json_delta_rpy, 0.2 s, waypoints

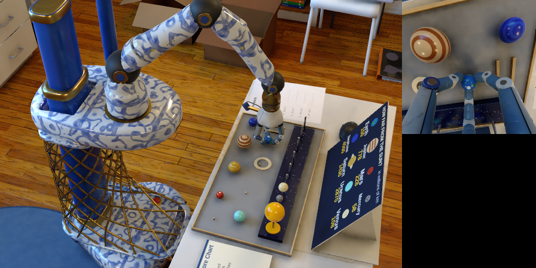R 547 111 34, 0 1 -100, 67 75 1, 24, tips 0 -20 146, 17 10 146, -17 10 147. Camera 782 -1259 1378, -24 68 -69, 95 31 -3

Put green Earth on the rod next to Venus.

{"arm": {"position": {"x": 38.0, "y": -75.2, "z": 61.7}, "rotation": {"roll": 0.0, "pitch": 0.1, "yaw": -0.5}, "grip": 0.07, "thumb": {"thumb_x": 0.0, "thumb_y": 14.2, "thumb_z": -6.5}, "index": {"index_x": -18.2, "index_y": -9.7, "index_z": -10.2}, "middle": {"middle_x": 18.5, "middle_y": -10.5, "middle_z": -10.4}}}
